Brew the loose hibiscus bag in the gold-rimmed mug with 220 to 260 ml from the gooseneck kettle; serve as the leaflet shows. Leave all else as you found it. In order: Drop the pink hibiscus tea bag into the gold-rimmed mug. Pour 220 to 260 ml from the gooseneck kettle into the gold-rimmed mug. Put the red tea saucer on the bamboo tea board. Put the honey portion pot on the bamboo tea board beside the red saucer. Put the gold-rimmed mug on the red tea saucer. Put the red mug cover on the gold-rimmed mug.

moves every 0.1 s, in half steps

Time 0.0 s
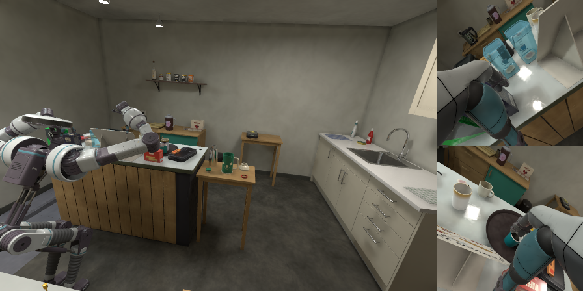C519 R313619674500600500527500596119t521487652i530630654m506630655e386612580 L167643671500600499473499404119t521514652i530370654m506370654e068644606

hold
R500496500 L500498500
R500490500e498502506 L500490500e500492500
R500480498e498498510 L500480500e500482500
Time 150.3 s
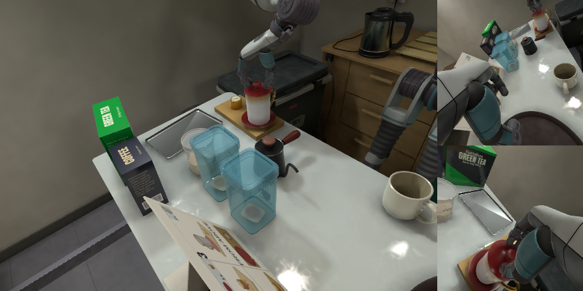C540 R521609455500600500410500543040t521527653i530588654m506588654e522526550 L595587297500600500583500444035t523480640i523404641m508446593e721559297

R478458517
R460450530
R439450546
R424456556500502500500e548508575
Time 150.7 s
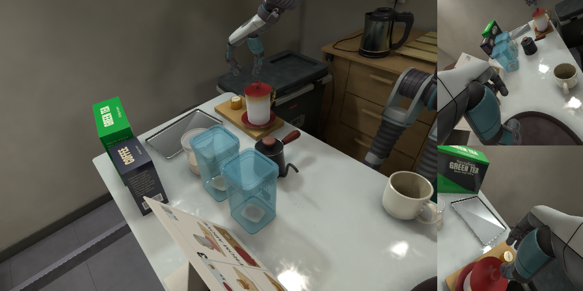C540 R511599462500600500410500543040t521527653i530588654m506588654e528526561 L595587297499600500583501444035t523480640i523404641m508446593e721559297

R418462562e550512571
R417462560e547516565
R420462558e543518555
R427468554
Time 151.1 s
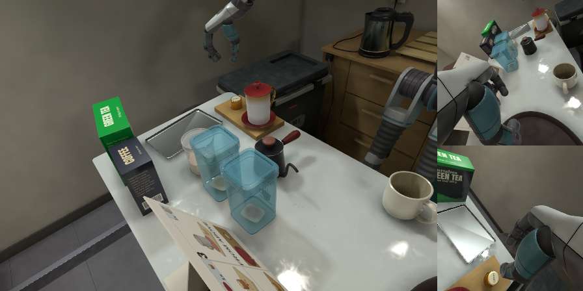C540 R495591474501600500410501544040t521527653i530588654m506588654e538529574 L595587297500600500583500444035t523480640i523404641m508446593e721559297

R442470541
R463484528
R482492513
hold
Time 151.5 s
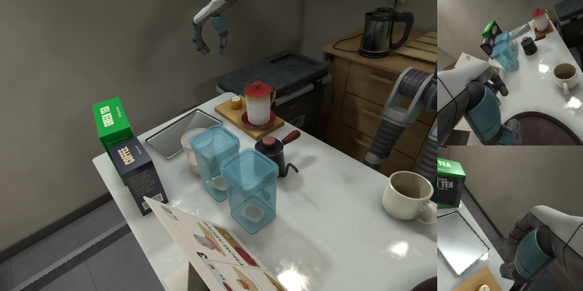C540 R488588479500600500410500544040t521527653i530588654m506588654e542531579 L595587297500600500583500444035t523480640i523404641m508446593e721559297

hold
hold
hold
hold
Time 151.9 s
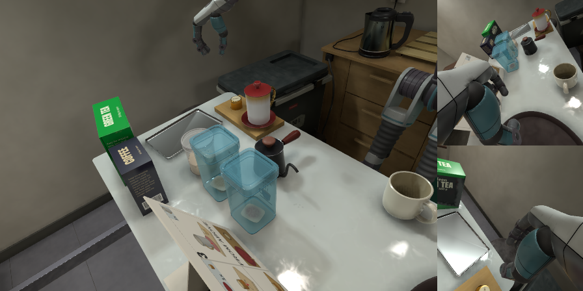C540 R488588479500600500410500544040t521527653i530588654m506588654e542531579 L595587297500600500583500444035t523480640i523404641m508446593e721559297

hold
hold
hold
hold
